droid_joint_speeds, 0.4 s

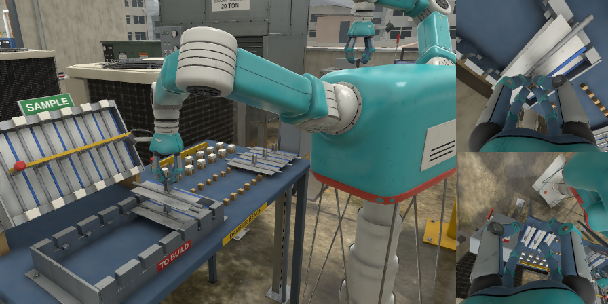R joints 134 75 -81 120 -40 97 166, 270 -197 396, 0 0 -100, 0 100 0, 40, tips 0 -27 123, 26 0 123, 0 26 123, -26 0 123. L joints 61 118 -75 120 -80 73 38, 287 545 134, -3 9 -100, 94 35 0, 13, tips 0 13 122, 9 0 121, 0 -13 122, -10 0 121. Torso joints 443. Base. Camera -448 859 488, 77 -54 -34, -57 -82 -1

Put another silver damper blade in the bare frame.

[0.00, 0.00, 0.00, 0.00, 0.00, 0.00, 0.00, 0.68, 0.000, 0.000, 0.000, 0.000, 0.000, 0.000, 0.000, 0.000, 0.000, 0.000, 0.000, 0.000, -0.02, 0.12, -0.32, -0.28, 0.00, -0.24, -0.46, 1.00, 0.000, 0.000, 0.000, 0.002, -0.003, 0.001, 0.000, 0.000, 0.000, 0.000, 0.000, 0.000, 0.000, 0.000, 0.000, 0.000]
